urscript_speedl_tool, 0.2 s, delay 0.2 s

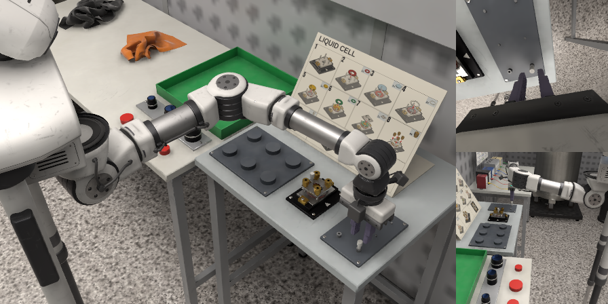R 264 936 808, 0 100 1, 64 1 -77, 24. Base. Camera 1006, -3 64 76, 100 4 0

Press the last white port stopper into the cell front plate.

speedl(in_tool([0.001, 0.000, 0.046, 0.00, 0.00, 0.00]), a=5)
rq_move(199)
set_base([0.000, 0.000, 0.00])
